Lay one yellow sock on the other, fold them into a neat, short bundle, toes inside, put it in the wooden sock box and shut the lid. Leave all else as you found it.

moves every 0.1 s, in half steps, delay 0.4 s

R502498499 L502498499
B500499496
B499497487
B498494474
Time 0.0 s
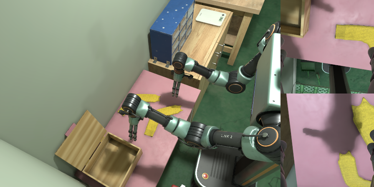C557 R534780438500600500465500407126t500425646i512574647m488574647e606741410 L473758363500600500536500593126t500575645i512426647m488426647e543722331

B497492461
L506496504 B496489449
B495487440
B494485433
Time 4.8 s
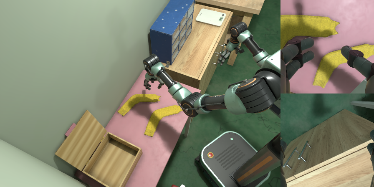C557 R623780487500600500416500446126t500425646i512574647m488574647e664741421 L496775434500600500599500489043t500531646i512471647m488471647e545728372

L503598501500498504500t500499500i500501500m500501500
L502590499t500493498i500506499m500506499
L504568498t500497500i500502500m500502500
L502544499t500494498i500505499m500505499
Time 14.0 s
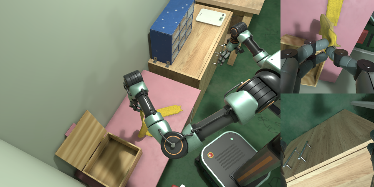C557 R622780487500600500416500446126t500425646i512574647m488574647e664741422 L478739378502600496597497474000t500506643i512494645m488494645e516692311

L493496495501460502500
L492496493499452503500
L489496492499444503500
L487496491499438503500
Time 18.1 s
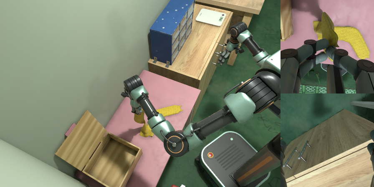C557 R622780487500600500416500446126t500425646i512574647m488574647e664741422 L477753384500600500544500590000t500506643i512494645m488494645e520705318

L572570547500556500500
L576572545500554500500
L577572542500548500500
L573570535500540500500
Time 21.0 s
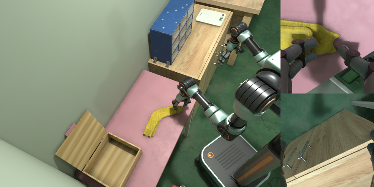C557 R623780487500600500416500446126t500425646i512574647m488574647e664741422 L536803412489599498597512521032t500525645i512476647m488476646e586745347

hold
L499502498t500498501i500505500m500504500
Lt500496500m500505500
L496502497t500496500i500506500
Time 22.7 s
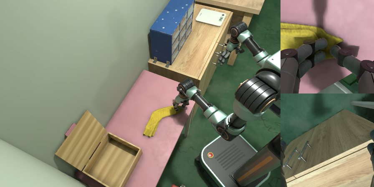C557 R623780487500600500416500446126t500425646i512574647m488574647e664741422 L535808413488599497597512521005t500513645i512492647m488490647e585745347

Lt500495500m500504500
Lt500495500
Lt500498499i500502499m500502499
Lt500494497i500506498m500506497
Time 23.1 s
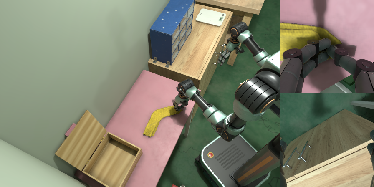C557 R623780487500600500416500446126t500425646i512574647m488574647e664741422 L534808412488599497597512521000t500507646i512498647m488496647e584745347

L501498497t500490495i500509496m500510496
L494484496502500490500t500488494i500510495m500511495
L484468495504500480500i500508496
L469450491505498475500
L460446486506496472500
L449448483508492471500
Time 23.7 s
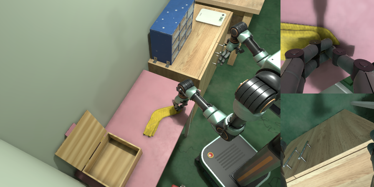C557 R623780487500600500416500446126t500425646i512574647m488574647e664741422 L534808412488599497597512521000t500505646i512500647m488498647e584745347

L442460477509490469500
L437480476511486463500
L432500476514484460500t500501500i500495500m500497499
L436522478514484464500
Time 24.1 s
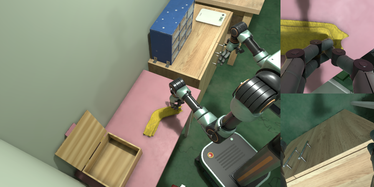C557 R623780487500600500416500446126t500425646i512574647m488574647e664741422 L529799411505600501597495523000t500504645i512501646m488499647e569744343

L446536480512486470500
L459538485511490477500t500499499i500499500m500501499
L472532489508494485500t500498499
L488518493i500501500m500503500
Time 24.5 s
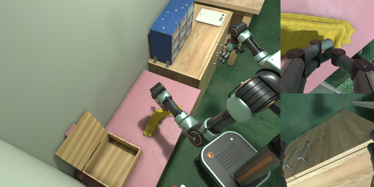C557 R623780487500600500416500446126t500425646i512574647m488574647e664741422 L516795406529595510590469530000t500504645i512500646m488498647e547736338

L498506496501498497500t500499500
L502498499500500500500i500499500
Lt500501500m500501499
hold
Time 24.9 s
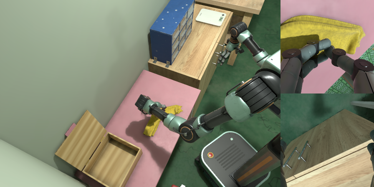C557 R622780487500600500416500446126t500425646i512574647m488574647e664741422 L506802403545587519580451534000t500504645i512497646m488496646e538730342

hold
Lt500499499m500502499
hold
L504498500
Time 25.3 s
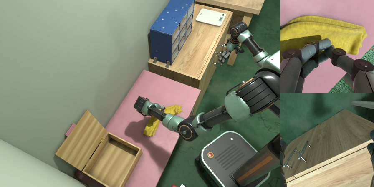C557 R623780487500600500416500446126t500425646i512574647m488574647e664741422 L506803403546586520579450534000t500504645i512497646m488496647e538730343

L510494502498500505500t500505500i500494501m500497500
L515486504497502508500t500518502i500483502m500486501
L525476505495504513500t500524502i500471502m500480501
L535472507494506519500t500525500i500476500m500476500
L543474510492508524500i500483500m500481500
L549478514491510527500t500509499i500492499
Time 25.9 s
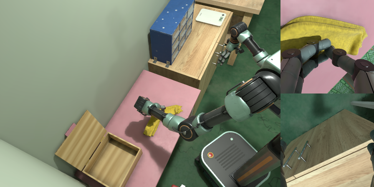C557 R622780487500600500416500446126t500425646i512574647m488574647e664741422 L506803403546587520580450534000t500504644i512497646m488496646e539730342

L553486516490510529500t500503500
L555496517489510532500
L557502516489510532500i500500499
L554504514491510531500i500501500
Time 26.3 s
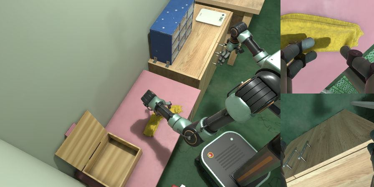C557 R622780487500600500416500446126t500425646i512574647m488574647e664741422 L512799405534593514587464533042t500531645i512470647m488473647e544734337

L546506513492508529500t500499500
L538508510491508522500
L530518507493506517500
L521528505495504513500
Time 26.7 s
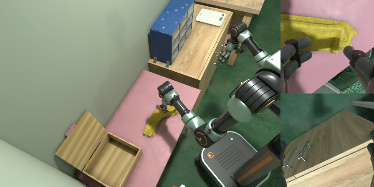C557 R623780487500600500416500446126t500425646i512574647m488574647e664741422 L523797408512599505595487528050t500534645i512467646m488467647e559741339

L512534501
L506536499499500503500
L502528499
L502520499
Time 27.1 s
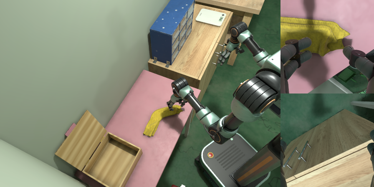C557 R623780487500600500416500446126t500425646i512574647m488574647e664741422 L531800411495600499597505522049t500534645i512468647m488467647e576745344

L502510499
L501506497
Lt500501501
hold
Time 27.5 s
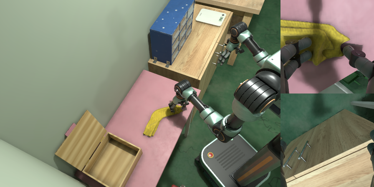C557 R623780487500600500416500446126t500425646i512574647m488574647e664741422 L532807411492600498597508522049t500534645i512468647m488467647e580745345

Lt500499501i500502500m500503500
L498504496499500498500t500496501i500505500m500505500
L496502496500500496500m500506500
L494502496501500497500t500495500i500505500m500506500
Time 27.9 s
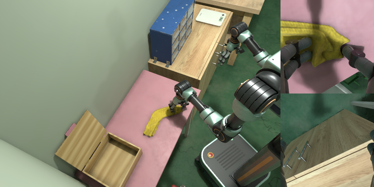C557 R623780487500600500416500446126t500425646i512574647m488574647e664741422 L532808411492600498597508522048t500533645i512468647m488467647e580745345

L494504496t500495500i500505500m500506500
L496502496t500495500i500505500m500506500
Lt500495500i500505500m500506500
L496502497499500503500t500495500i500505500m500506500
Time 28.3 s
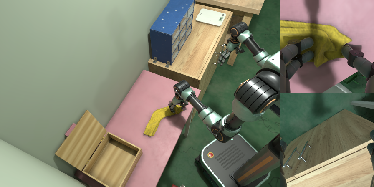C557 R623780487500600500416500446126t500425646i512574647m488574647e664741422 L532808411495600499598505522042t500531646i512472647m488472647e578745345

L496502497t500495500i500505500m500506500
L498504496499500503500t500495500i500505500m500506500
L496504497t500495500i500505500m500506500
L496504496499500503500t500495500i500505500m500506500
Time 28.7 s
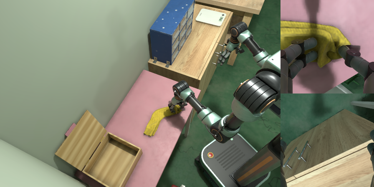C557 R623780487500600500416500446126t500425646i512574647m488574647e664741422 L531808411495600499597506522033t500526646i512476646m488477647e577745345

L496504496500500504500t500495500i500505500m500506500
L496504496498500505500t500495500i500505500m500506500
L498504496498500505500t500495500i500505500m500506500
L498504496t500495500i500505500m500506500
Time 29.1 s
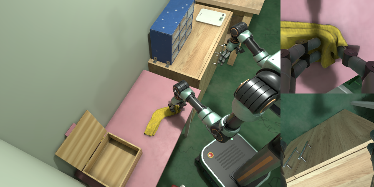C557 R623780487500600500416500446126t500425646i512574647m488574647e664741422 L530808411492600498597508521021t500521646i512482646m488484647e577745345

L498504496499500503500t500495500i500505500m500506499
L500504496499500503500t500495500i500505500m500506499
Lt500495500i500505500m500506500
Lt500495500i500505500
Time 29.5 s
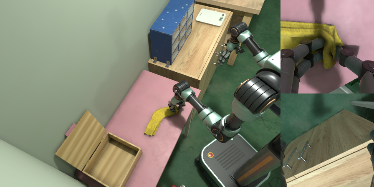C557 R623780487500600500416500446126t500425646i512574647m488574647e664741422 L529808411489599498597511521010t500516646i512488646m488489647e578745345

Lt500494500i500506500m500506500
Lt500498499i500507499m500502499
Li500508499
Lt500492497i500506497m500507497
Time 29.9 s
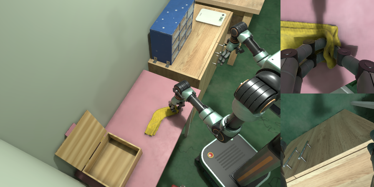C557 R623780487500600500416500446126t500425646i512574647m488574647e664741422 L529808410487599498597513521002t500512646i512492647m488494648e579745345

Lt500488495i500508496m500510496
Lt500484493i500510494m500512495
Lt500485494
hold
L503504496i500511496
L500492496500500496500
L493476495502500490500
L479456493505498482500
L468442489507494474500
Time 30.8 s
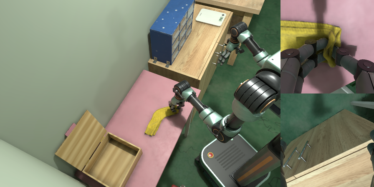C557 R623780487500600500416500446126t500425646i512574647m488574647e664741422 L528808410487599498597513521000t500510646i512494647m488495647e579745345

L454448485510490466500
L446464480512486456500
L439488477514484451500
L440512478516484452500
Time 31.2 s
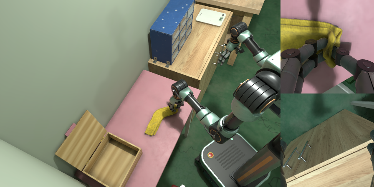C557 R623780487500600500416500446126t500425646i512574647m488574647e664741422 L527803410494600499597506522000t500510646i512494648m488495647e573744343

L446528480516484456500
L459534485513488467500
L474528488510492479500
L491514495
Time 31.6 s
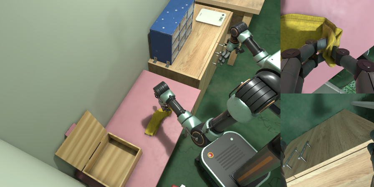C557 R623780487500600500416500446126t500425646i512574647m488574647e664741422 L516796406523597507592476530000t500510646i512494648m488495647e550737338

L499502498502498499500
hold
hold
hold
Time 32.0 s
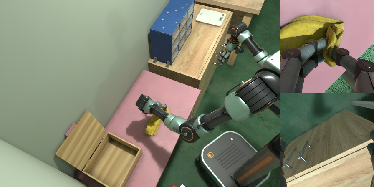C557 R622780487500600500416500446126t500425646i512574647m488574647e664741422 L507802404546587519580451534000t500510647i512494647m488495647e539731342

hold
hold
hold
hold
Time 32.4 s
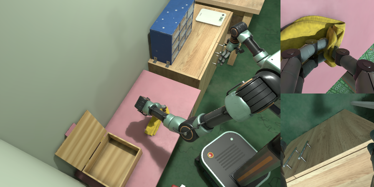C557 R622780487500600500416500446126t500425646i512574647m488574647e664741422 L507803403546587520579450534000t500510647i512494647m488495647e539730342

L502494499t500487494i500509496m500510496
L501490497t500496497i500500498m500501498
L498482496t500508498i500488499m500487499
L494472492498498501500t500515499i500483499m500483499
L487458482496490504500t500517500i500481500m500480500
L481452471491480509500t500511500i500488500m500487500
L474458453487466513500t500504500m500494500
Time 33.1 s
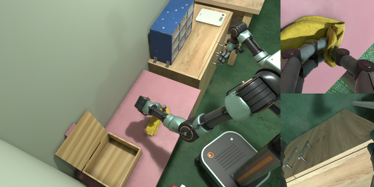C557 R622780487500600500416500446126t500425646i512574647m488574647e664741422 L507802403546587520579450534000t500511646i512494647m488495647e538730342

L470468439482452518500i500499500
L463486429478444522500t500499500
L459502427476442523500
L458514429477444520500
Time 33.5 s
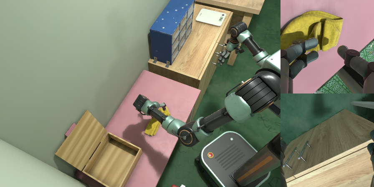C557 R622780487500600500416500446126t500425646i512574647m488574647e664741422 L504796401543588520579453540030t500525645i512478647m488478646e537728334

L463520438480450519500
L471520454486462516500
L478514464488472512500
L489506478492484506500
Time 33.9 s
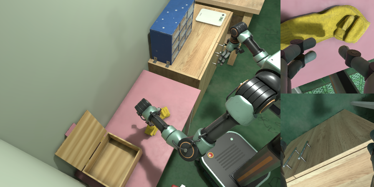C557 R622780486500600500416500446126t500425646i512574647m488574647e664741422 L495792386520597517561474575034t500526645i512475646m488475646e535722316

hold
hold
hold
hold
